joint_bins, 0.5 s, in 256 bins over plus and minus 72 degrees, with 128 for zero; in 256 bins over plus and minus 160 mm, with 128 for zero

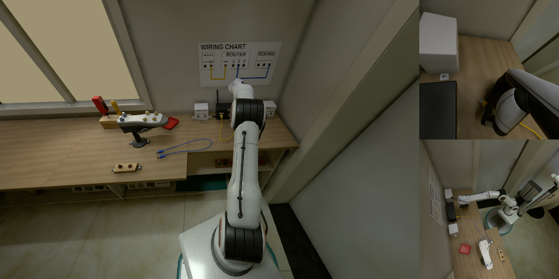R joints 31 44 65 -47 89 101, 631 -424 793, 34 3 -94, -80 -51 -31, 1, tips 24 50 155, 26 83 157, 9 62 106, -14 57 94, -31 56 84. Torso joints 355. Base. Camera 16 120 1424, 64 -30 -71, -42 -91 0

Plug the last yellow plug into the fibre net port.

128 128 129 129 126 129 2 128 128 128 128 128 128 128 128 128 128 128 128 128 128 128 128 128 128 128
